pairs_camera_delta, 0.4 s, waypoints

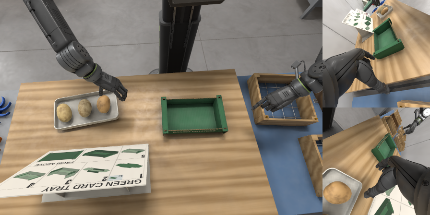R -192 -52 658, -16 59 79, 99 4 16, 74, tips 12 -4 105, 17 83 105, 4 83 105, -10 83 102, -23 80 90. L 406 -13 663, -2 38 93, 92 -35 16, 61, tips 12 11 103, 13 -89 104, 5 -37 62, -8 -34 55, -18 -33 50. Base. Camera 745, 2 -37 -93

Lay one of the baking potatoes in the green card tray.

R: position x=-67 y=-11 z=+17 rotation rx=-6.8 ry=-0.7 rz=-1.1 grip=-1 thumb thumb_x=+1 thumb_y=+0 thumb_z=+0 index index_x=+0 index_y=+0 index_z=+0 middle middle_x=+0 middle_y=+0 middle_z=+0 ring ring_x=+0 ring_y=+0 ring_z=+0 little little_x=-1 little_y=+3 little_z=-2 | L: position x=+0 y=+0 z=+0 grip=+1 thumb thumb_x=+1 thumb_y=+0 thumb_z=+0 index index_x=+0 index_y=+0 index_z=+0 middle middle_x=+0 middle_y=+0 middle_z=+0 ring ring_x=+0 ring_y=+0 ring_z=+0 little little_x=+0 little_y=+0 little_z=+1 | base forward=+0 left=+0 turn_left=+0.0
